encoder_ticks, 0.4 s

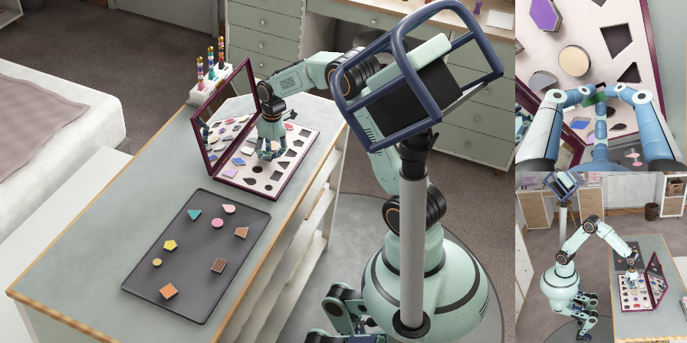R joints 23 23 99 6 47 -151, 445 -194 38, 1 -1 -100, -57 82 -1, 16, tips 0 -17 146, 12 7 145, -15 8 145. Torso joints 157. Base. Camera -97 1076 1272, 30 -66 -69, -90 -44 2
2309,2308,3178,2114,2583,330,16,0,-17,146,12,7,145,-15,8,145,157,0,0,2048

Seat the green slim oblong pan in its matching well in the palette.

2308,2320,3181,2115,2568,327,1,0,-11,143,11,6,145,-9,2,142,157,0,0,2048
